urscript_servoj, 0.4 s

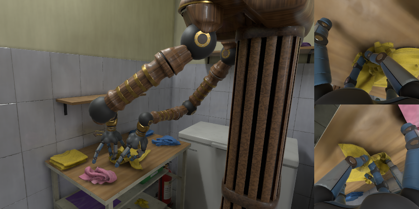R joints 19 39 -99 101 16 -90 84, 527 119 74, 38 0 -93, 93 0 38, 1, tips 0 -7 180, 115 0 177, 0 14 180, -115 0 177. L joints 36 54 -98 80 -125 77 34, 682 138 43, 1 0 -100, 96 -28 1, 1, tips 0 6 180, 116 0 177, 0 -15 179, -123 0 175. Torso joints 527. Base. Camera -196 890 592, 57 -81 -17, -82 -58 3
servoj([0.3352, 0.6742, -1.7339, 1.7577, 0.2742, -1.5750, 1.4725]) # right
rq_move(253) # right
set_thumb([0.000, -0.007, 0.180]) # right
set_index([0.115, 0.000, 0.177]) # right
set_middle([0.000, 0.014, 0.180]) # right
set_ring([-0.115, 0.000, 0.177]) # right
servoj([0.6333, 0.9467, -1.7096, 1.3954, -2.1829, 1.3502, 0.5904]) # left
rq_move(253) # left
set_thumb([0.000, 0.006, 0.180]) # left
set_index([0.116, 0.000, 0.177]) # left
set_middle([0.000, -0.015, 0.179]) # left
set_ring([-0.123, 0.000, 0.175]) # left
set_torso([0.527])
set_base([0.000, 0.000, 0.0000])

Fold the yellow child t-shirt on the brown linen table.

rq_move(255) # right
set_thumb([0.000, 0.003, 0.174]) # right
set_middle([0.000, 0.000, 0.172]) # right
servoj([0.6375, 0.9567, -1.7051, 1.4154, -2.1749, 1.3671, 0.5977]) # left
rq_move(254) # left
set_thumb([0.000, -0.004, 0.174]) # left
set_index([0.115, 0.000, 0.177]) # left
set_middle([0.000, -0.002, 0.172]) # left
set_ring([-0.128, 0.000, 0.171]) # left
